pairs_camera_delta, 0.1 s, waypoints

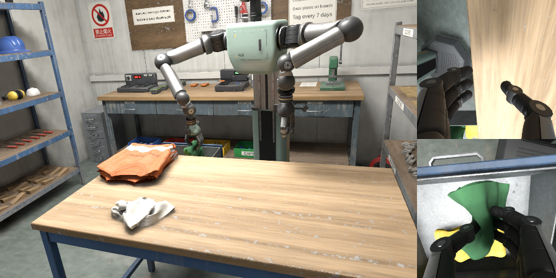R -82 45 1907, 11 90 42, 94 4 -34, 17, tips 0 -17 144, 23 15 146, 0 18 146, -23 15 145. L 350 -27 1459, 8 94 33, -41 33 -85, 46, tips 0 33 145, 23 -31 147, 0 -31 147, -23 -31 147. Base. Camera 1449, -8 -94 -33

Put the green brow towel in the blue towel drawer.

R: position x=-34 y=+40 z=+29 rotation rx=-1.1 ry=-0.1 rz=+0.5 grip=-14 thumb thumb_x=+0 thumb_y=+9 thumb_z=-3 index index_x=+0 index_y=-4 index_z=-1 middle middle_x=+0 middle_y=-6 middle_z=-2 ring ring_x=+0 ring_y=-3 ring_z=-1 | L: position x=+0 y=+0 z=+0 rotation rx=+0.1 ry=-0.1 rz=+0.2 grip=-1 thumb thumb_x=+0 thumb_y=+0 thumb_z=+0 index index_x=+0 index_y=+0 index_z=+0 middle middle_x=+0 middle_y=+1 middle_z=+0 ring ring_x=+0 ring_y=+0 ring_z=+0 | base forward=+1 left=+0 turn_left=+0.0
